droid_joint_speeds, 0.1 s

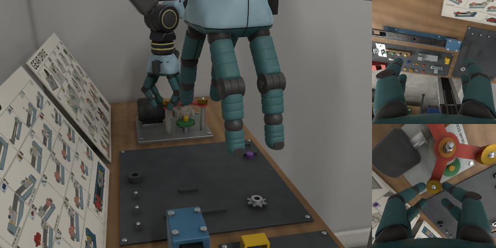R joints 32 75 -60 95 73 -66 -120, 404 -424 960, 0 0 -100, -78 63 0, 29, tips 18 -23 131, 19 23 131, -19 23 131, -19 -23 131. L joints 73 40 -70 98 -102 100 -35, 489 163 1156, 0 0 -100, 0 -100 0, 112, tips 19 66 131, 19 -66 131, -19 -66 131, -19 66 131. Torso joints 899. Base. Camera 627 473 1286, -28 -88 -39, -95 31 -2

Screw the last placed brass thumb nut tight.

[-0.04, 0.14, -0.06, 0.16, 0.03, 0.08, -2.01, 0.74, 0.000, 0.000, 0.000, 0.000, 0.000, 0.000, 0.000, 0.000, 0.000, 0.000, 0.000, 0.000, 0.00, 0.00, 0.00, 0.00, 0.00, 0.00, 0.00, 0.00, 0.000, 0.000, 0.000, 0.000, 0.000, 0.000, 0.000, 0.000, 0.000, 0.000, 0.000, 0.000, 0.000, 0.000, 0.000, 0.00]
